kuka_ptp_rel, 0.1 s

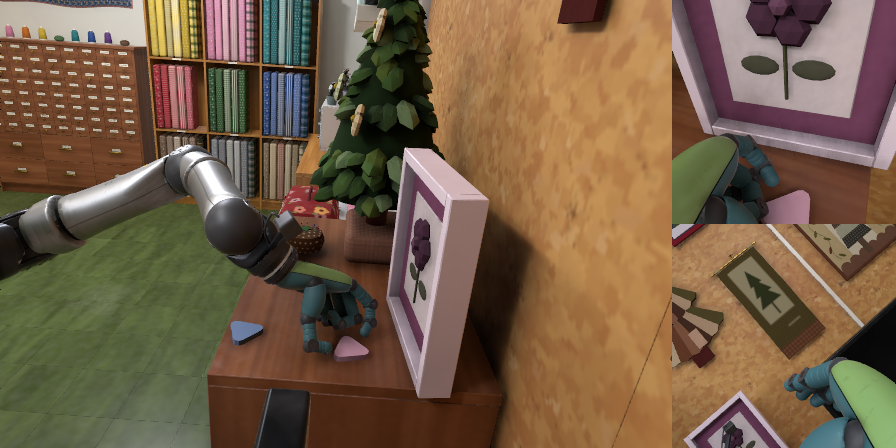R joints 58 52 -15 142 47 -58 121, 420 -117 188, 34 94 2, 89 -33 31, 96, tips 15 -12 123, 21 106 124, 4 106 125, -13 107 122, -28 104 102. L joints -59 147 68 79 69 -76 122, 729 247 11, 50 -23 -83, -42 -91 0, 34, tips 16 -13 110, 16 -81 111, 6 -44 74, -10 -40 66, -21 -39 60. Camera 927 -227 397, -40 83 -38, 89 45 6

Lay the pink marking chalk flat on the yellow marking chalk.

L: PTP_REL {A1 -1.16, A2 0.05, A3 1.71, A4 -0.44, A5 -1.01, A6 -0.76, A7 -0.41}
